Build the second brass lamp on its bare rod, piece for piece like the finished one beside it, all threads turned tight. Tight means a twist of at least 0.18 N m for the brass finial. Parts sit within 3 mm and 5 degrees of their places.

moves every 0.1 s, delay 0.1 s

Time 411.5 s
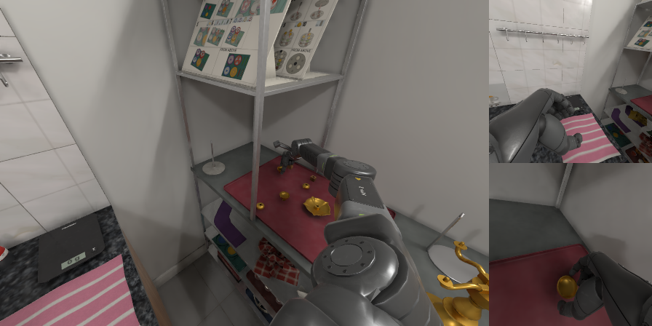C534 R551638443479598503514500599032t515514624i515579626m507543574r490540566l478539560e570576342 L389555222542572556564520426040t515480624i521426625m504426625r488425622l473423609e424551115 E453533

Rt500504500i500494500
Rt500504500i500494500
Rt500504500i500494500
Rt500499500i500498499
Rt501504499i501494498l501500499
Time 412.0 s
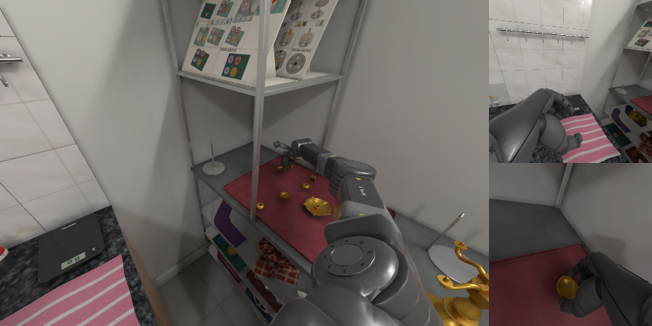C534 R551638443479598503514500599024t515519625i515573626m507543574r490540566l478539560e570576342 L389555221542572555564520426040t515480624i521426625m504426625r488425622l473423609e424551115 E453533

Rt501509499i501490498m500500497r500500497l501501498
Rt501513498i501488498l501500497
Ri501489498m500500497r500500497l501500497
Ri502488498m500500497r500500497l501500497
Rt501512498m500500497r500500497
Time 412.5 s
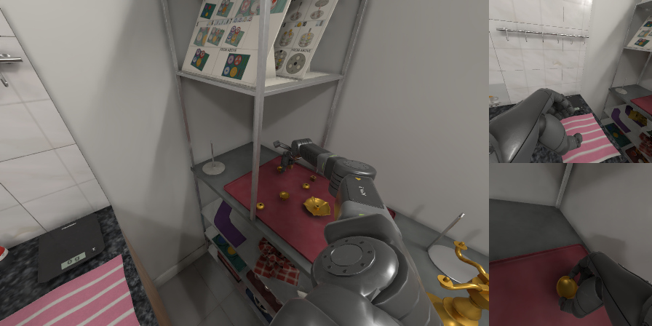C534 R551638443479598503514500599023t515519624i515571625m507543571r490540563l479539556e570576342 L389555221542572555564520426040t515480624i521426625m504426625r488425622l473423609e424551115 E453533

Ri501488498m500500497r500500497l500500498
Rm500500497r500501497l500500498
hold
Rm500500497r500501498l500501498
hold
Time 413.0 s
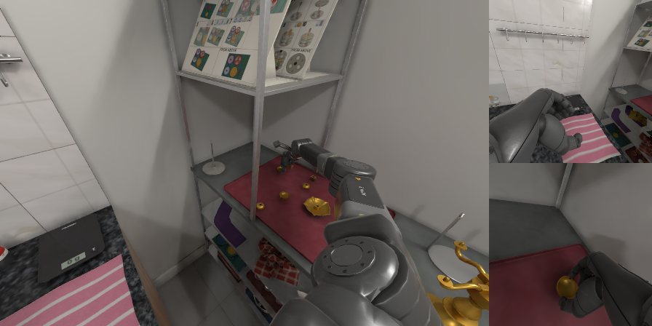C534 R551638443479598503514500599023t515519624i515571626m507543565r490541558l479540553e570576342 L389555221542572555564520426040t515480624i521426625m504426625r488425622l473423609e424551115 E453533

hold
Rm500501498r500501499l500501499
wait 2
R499493499m500501499r499501499l500501499
R499486499
R499479500
R499473500
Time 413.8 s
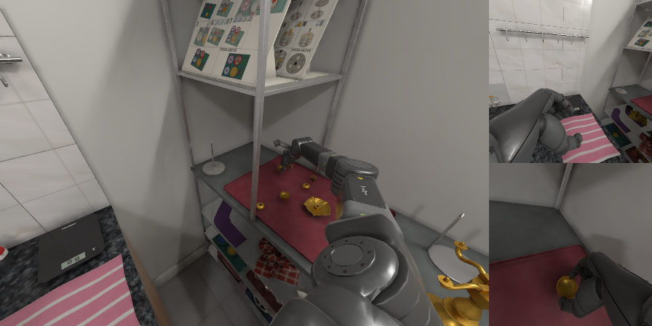C534 R551635443479598503514500599024t515519624i515571626m507545562r490542556l478542551e572574341 L389555221542572555564520426040t515480624i521426625m504426625r488425622l473423609e424551115 E453533

R500464499
R503459496
R509464489
R516472480
R525480471500500500500
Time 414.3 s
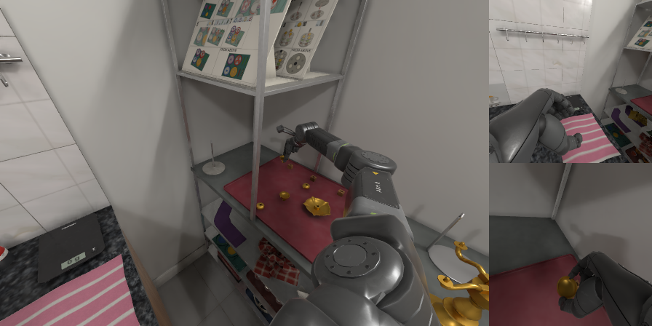C534 R554617440479598504515500599024t515519624i515571626m507545562r490542556l478542551e582564337 L389555221542572555564520426040t515480624i521426625m504426625r488425622l473423609e424551115 E453533

R531483464
R533483462500499501500e533455466
R531480463500497501500
R530476465500495501500
R530471467499493500500
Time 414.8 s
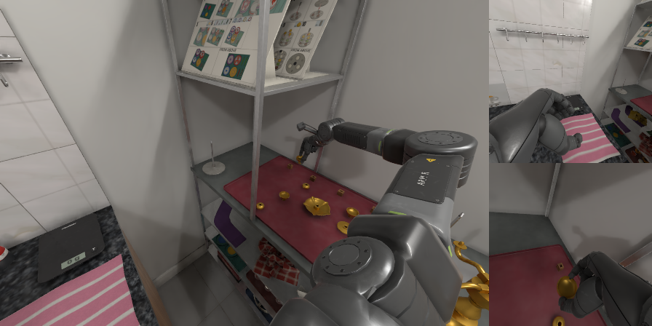C534 R570607421479598504512499599024t515519624i515571626m507545562r490542556l478542551e598542319 L389555222542572556564520426040t515480624i521426625m504426625r488425622l473423609e424551115 E453533

R527467469499491500500
R524463471499489500500
R519461471500487500500
R514462469500485500500t500512498r500501500
R501467465500485501500
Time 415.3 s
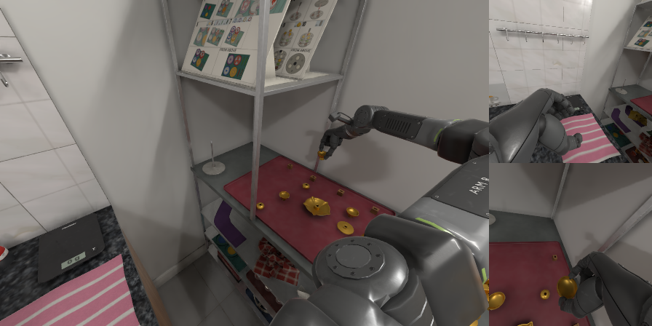C534 R583589405479598500493499600024t515519624i515571626m507545562r490542556l478542551e606537302 L389555222542572555564520426040t515480624i521426625m504426625r488425622l473423609e423551115 E453533

R488473462499484501500
R475480461499485500500
R466487461500486500500
R462492462500486500500
R461493463499486500500
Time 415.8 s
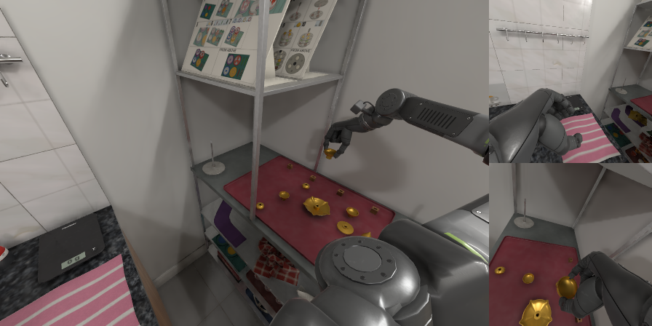C534 R574579384479598494468499595024t514519624i515571626m507545562r490543556l478542551e610535289 L388555222542572555564520426040t515480624i521426625m504426625r488425622l473423609e423551115 E453533

R460494464499487500500
R460494464500487501500
R460494464500487501500e502498486
R461494464499487500500
R460494464499487500500
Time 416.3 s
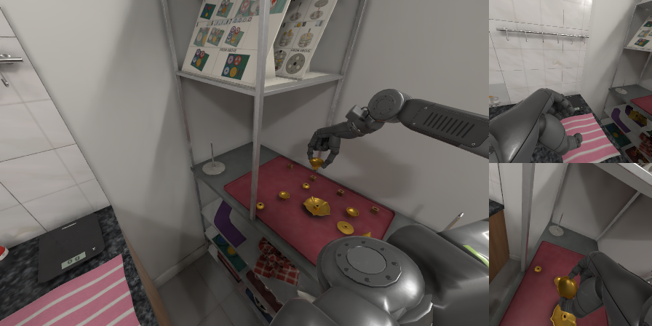C534 R553576365482598490446499584024t514519624i515571626m507545562r490543556l478542551e611534281 L388556222542572555564520426040t515480624i521426625m504426625r488425622l473423609e423551115 E453533

R461494464499487501500
R464494467500488501500
R468495471500490500500
R476497479499493500500
R485498487499495501500
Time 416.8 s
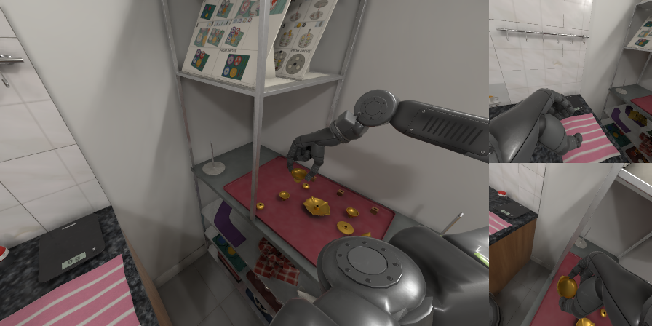C534 R535574347485598486430499571024t514519624i515571626m507545562r490543556l478542551e611534281 L389556222542572556564520426040t515480624i521426625m504426625r488425622l473423609e424551115 E453533

R492498495
hold
R499500501
hold
hold
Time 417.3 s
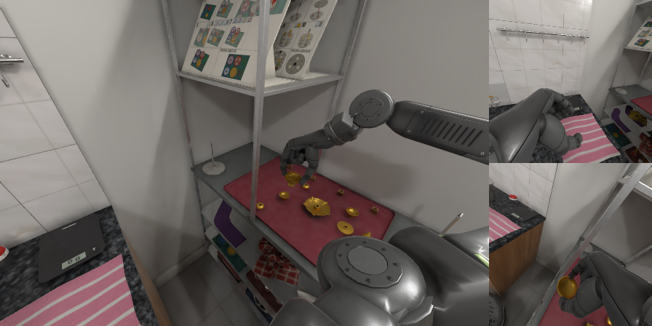C534 R532574344484598485428499569024t514519624i515571626m507545562r490543556l478542551e612535281 L389556222542572556564520426040t515480624i521426625m504426625r488425622l473423609e424551115 E453533

hold
hold
R500500502
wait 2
R499499501
hold
B500501497
B499502490
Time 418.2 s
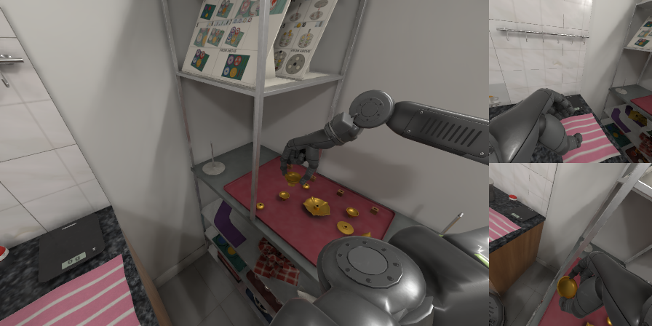C534 R533574345484598485428499569024t514519624i515571626m507545562r490543556l478542551e612535281 L388556222542572556564520426040t515480624i521426625m504426625r488425622l473423609e423551116 E453533

B497504478
B496507466
B496509456
B495511446
R497499500 B494513438
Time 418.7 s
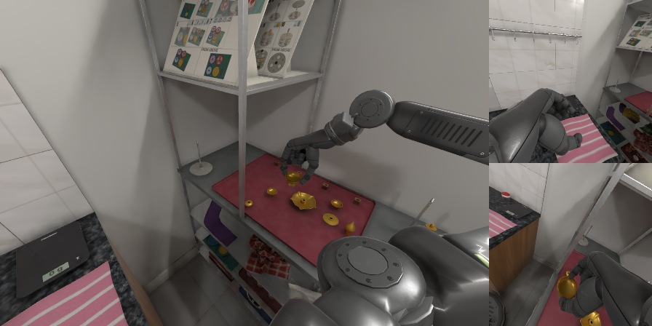C534 R533574344484598485428499569024t514519624i515571626m507545562r490543556l478542551e612535277 L389555222542572556564520426040t515480624i521426625m504426625r488425622l473423609e421551116 E453533

B493515432
B493515426
B493516423
B492516422
B492516423
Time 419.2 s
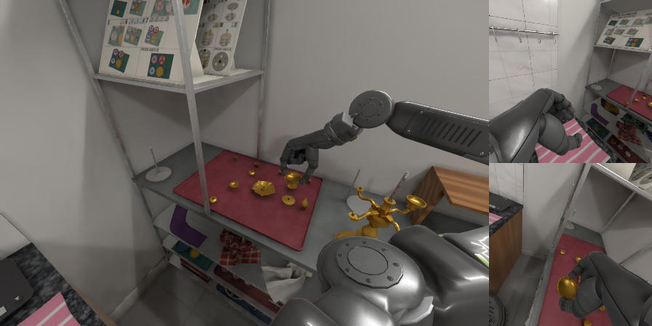C534 R533574345484598485428499569024t514519624i515571626m507545562r490543556l478542551e613535277 L388556222542572555564520426040t515480624i521426625m504426625r488425622l473423609e420551117 E453533

B493516424
B493515428
B494514434
B494512442
B495510450
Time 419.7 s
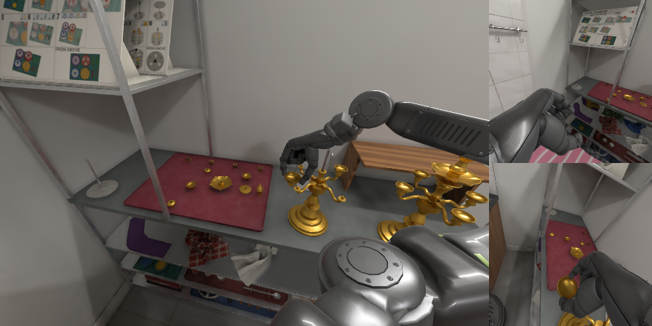C534 R532574345484598485428499569024t514519624i515571626m507545562r490543556l478542551e612535278 L388556222542571556564520426040t515480624i521426625m504426625r488425622l473423609e421551117 E453533

B496508461
B497506472
B498503483
hold
hold
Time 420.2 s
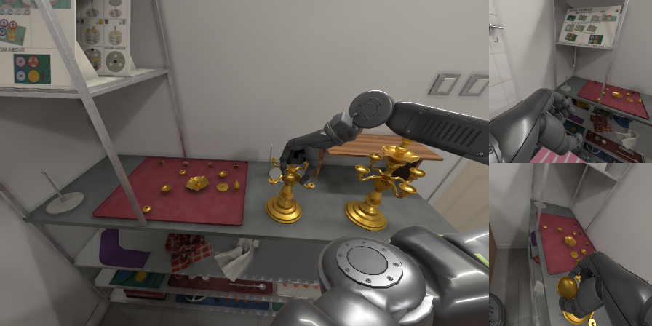C534 R533573345484598485428499569024t514519624i515571626m507545562r490543556l478542551e612535282 L388556222543571556564520426040t515480624i521426625m504426625r488425622l473423609e424551116 E453533

hold
hold
hold
R497501494 L500500507500502500500
R496504488500499500500 L501500515500504500500
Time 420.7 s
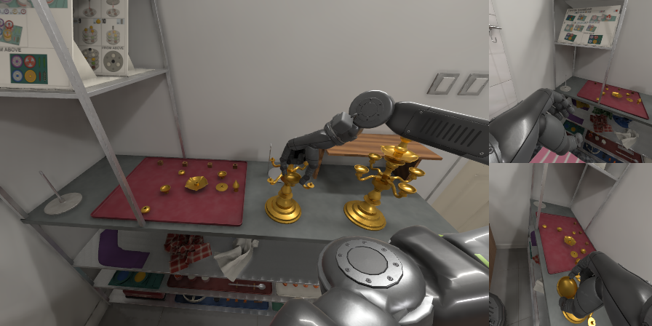C534 R533574344484598485428499569024t514519624i515571626m507545562r490543556l478542551e612535280 L389556222542572555564520426040t515480624i521426625m504426625r488425622l473423609e423551116 E453533

R495507483e504510488 L502500529500507500500
R495509481500499500500e505516489 L503499540500510500500
R501507492e504514492 L505499549500513500500
R509503507499498500500 L506500553500513500500
R519502523 L507500555500514500500
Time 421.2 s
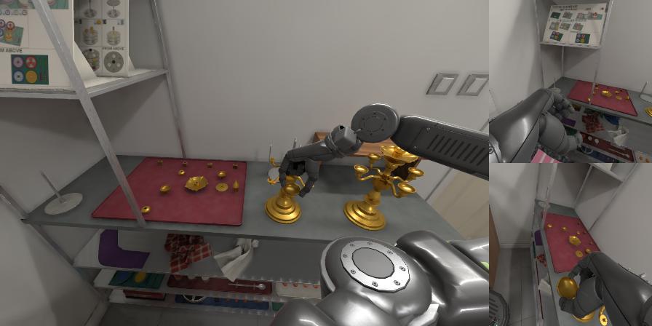C534 R532577338484598485427499568024t514519624i515571626m507545562r490543556l478542551e613540277 L391556241552572547550520415040t515480624i521426625m504426625r488425622l473423609e399556132 E453533

R527502533500498500500 L507499555500514500500
R533504540500497499500 L507499555500514500500
R535507541500497499500 L507499554500514500500e467509561
R531509538500498499500 L507499551501513500500
R526510532500498499500 L506499545501511500500
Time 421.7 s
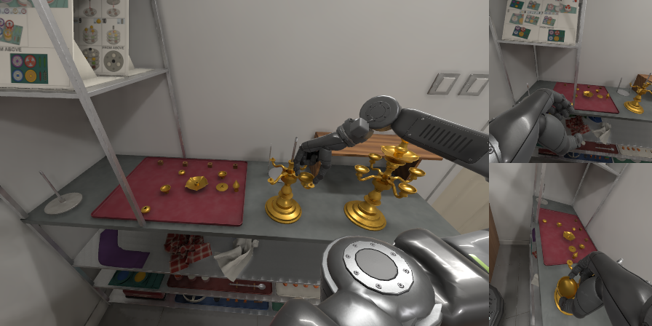C534 R548580355485597483424499564024t514519624i515571626m507545562r490543556l478542551e614545285 L396556268562572532526519405040t515480624i521426625m504426625r488425622l473423609e379562164 E453533

R516513520 L503500532500508500500
R508514510 L501500520500505500500
R502508502501500500500 L499500508
hold
hold
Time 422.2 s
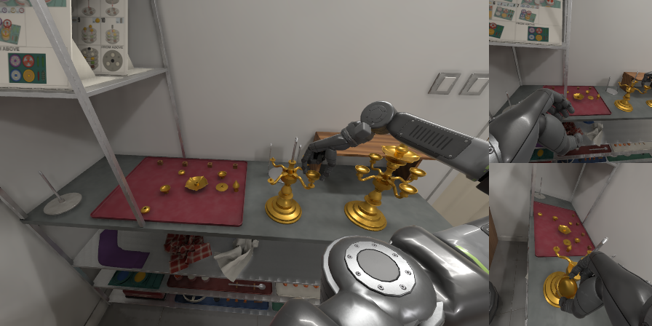C534 R555586363486597483422499563024t514519624i515571626m507545562r490543556l478542551e613547287 L398556280565571525515519403040t515480624i521426625m504426625r488425622l473423609e376563176 E453533

hold
R499499501
hold
hold
hold
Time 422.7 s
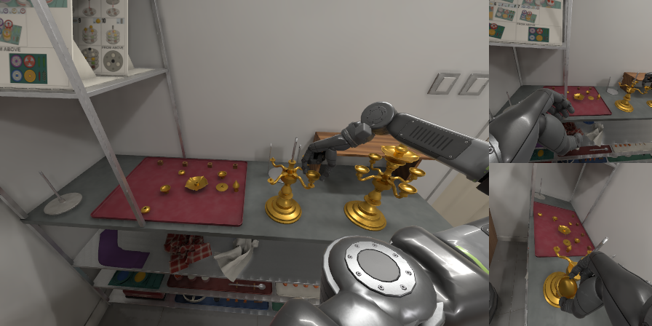C534 R555586363486598483423499563024t514519624i515571626m507545562r490543556l478542551e613547288 L398556280565571525516520403040t515480624i521426625m504426625r488425622l473423609e376563176 E453533

hold
R499499499
R499500498501500500500
R500500497502500501500 L498500500
R500501497502500502500
R500503498
R499505499501500500500
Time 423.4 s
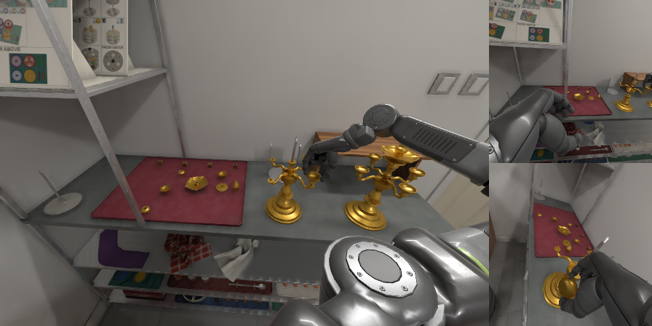C534 R555587362484598486423496563024t514519624i515571626m507545562r490543556l478542551e614548285 L398556280565571525516520403040t515480624i521426625m504426625r488425622l473423609e376563176 E453533

R499506500
R498505500
R498503500
hold
hold
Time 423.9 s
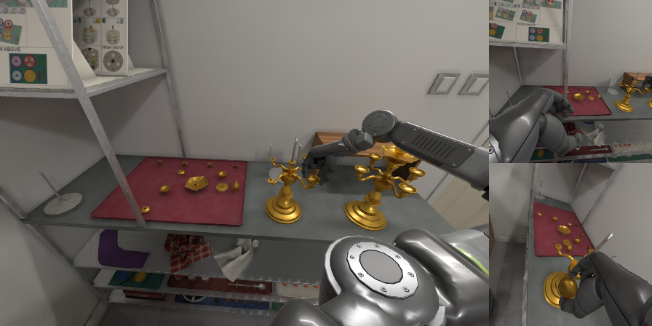C534 R555590362484598486423496563024t514519624i515571626m507545562r490543556l478542551e614548285 L398556280565571525516520403040t515480624i521426625m504426625r488425622l473423609e376563176 E453533

hold
hold
hold
R499499499
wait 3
Rt501506499i501494499
Rt501500500i500499500
